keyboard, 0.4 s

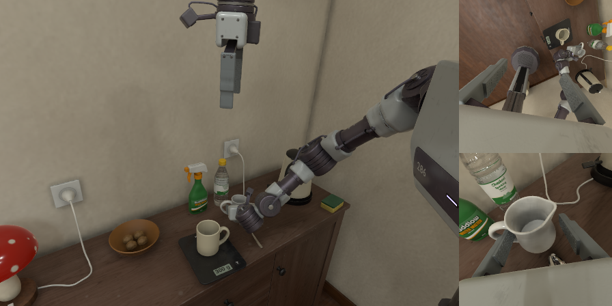R 74 698 924, -9 47 88, 99 0 11, 85. L 10 134 535, 0 100 0, 14 0 99, 104. Camera 754, 2 44 90, 100 -5 0

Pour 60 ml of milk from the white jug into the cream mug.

R> x29
